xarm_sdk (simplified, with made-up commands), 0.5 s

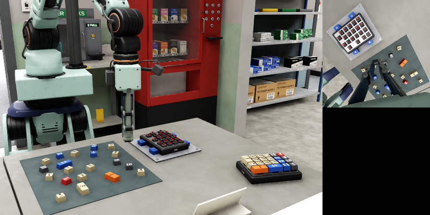R 552 156 76, 0 -1 -100, 98 -18 0, 15. Camera 1341 -91 385, -88 38 -28, 40 92 0
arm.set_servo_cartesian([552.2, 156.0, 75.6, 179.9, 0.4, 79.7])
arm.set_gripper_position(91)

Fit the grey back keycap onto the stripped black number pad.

arm.set_servo_cartesian([563.3, 225.7, 73.8, 179.6, -0.3, 29.5])
arm.set_gripper_position(63)
